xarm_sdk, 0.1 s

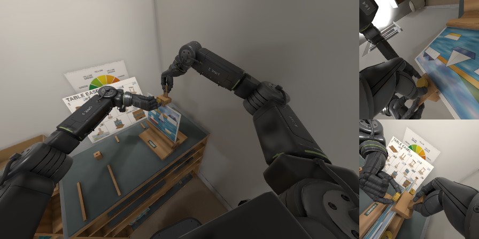R 624 -148 341, -9 18 -98, 91 42 -1, 4, tips 11 30 104, 18 45 105, 2 49 105, -11 41 103, -23 43 92. L 604 -93 301, 41 -88 -24, 91 40 9, 11, tips 13 -23 104, 12 -56 105, 5 -37 52, -9 -35 47, -18 -35 43. Base. Head -20 45. Camera 132 -30 649, 66 -25 -71, -35 -94 0
right.set_servo_cartesian([624.5, -147.7, 341.2, -179.7, -11.5, 114.7])
right.set_gripper_position(40)
right.move_thumb(11.0, 30.4, 103.5)
right.move_index(18.3, 45.0, 105.1)
right.move_middle(1.9, 48.7, 105.3)
right.move_ring(-10.9, 40.7, 102.6)
right.move_little(-22.8, 42.6, 91.9)
left.set_servo_cartesian([603.8, -93.3, 301.0, 159.1, 75.2, 93.5])
left.set_gripper_position(114)
left.move_thumb(12.9, -23.5, 104.2)
left.move_index(12.4, -56.2, 105.0)
left.move_middle(5.3, -37.5, 52.3)
left.move_ring(-8.7, -35.4, 47.2)
left.move_little(-18.1, -34.6, 43.1)
base.move(0.0, 0.0, 0.0)
head.move(-20.5, 45.0)

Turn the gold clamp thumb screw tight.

right.set_servo_cartesian([624.8, -147.7, 341.1, -179.6, -11.6, 114.7])
right.set_gripper_position(0)
right.move_thumb(16.2, 50.4, 95.7)
right.move_index(16.5, 33.7, 100.0)
right.move_middle(3.8, 41.1, 102.2)
left.set_servo_cartesian([603.0, -92.6, 300.9, 149.5, 73.8, 83.5])
left.set_gripper_position(0)
left.move_thumb(12.9, -22.5, 104.1)
left.move_index(12.4, -57.2, 105.0)
left.move_ring(-8.7, -34.4, 47.2)
left.move_little(-17.7, -34.5, 43.1)
base.move(0.0, -0.2, 0.0)
